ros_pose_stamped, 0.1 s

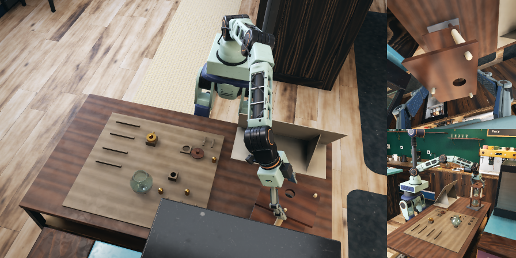R 710 302 1081, 10 49 -87, -98 19 -1, 125. Base. Camera 1271 115 2060, -61 -14 -78, -25 97 1
pose: {position: {x: 0.7095, y: 0.3023, z: 1.0808}, orientation: {x: -0.617, y: 0.743, z: 0.162, w: 0.203}}
gripper: {position: 0.1253}
base: {forward: 0.0000, left: 0.0000, turn_left: 0.000}

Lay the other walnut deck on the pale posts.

pose: {position: {x: 0.7098, y: 0.3021, z: 1.0798}, orientation: {x: -0.617, y: 0.743, z: 0.162, w: 0.203}}
gripper: {position: 0.1157}
